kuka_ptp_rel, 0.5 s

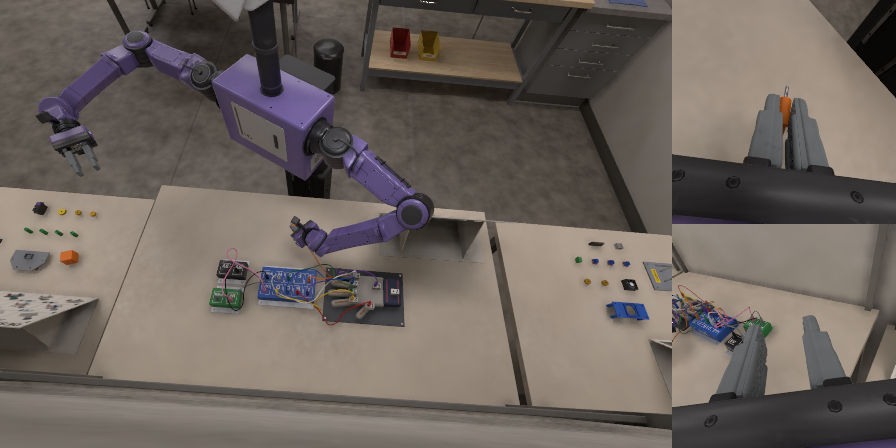R joints 63 93 114 99 147 69 -104, 509 -345 1173, 41 88 -24, 91 -42 0, 34. L joints 73 85 54 131 107 44 -108, 205 164 862, -26 -73 -63, -96 28 7, 10. Torso joints 822. Base. Camera 636 546 1960, -43 -21 -88, -53 84 6

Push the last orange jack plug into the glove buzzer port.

R: PTP_REL {A1 0.48, A2 -0.15, A3 -0.76, A4 -0.12, A5 0.04, A6 -0.08, A7 -0.24}
L: PTP_REL {A1 2.29, A2 23.01, A3 14.84, A4 8.02, A5 -6.43, A6 26.58, A7 29.33}
L: GRIP(0.1)
SET_torso({t1 2.0})
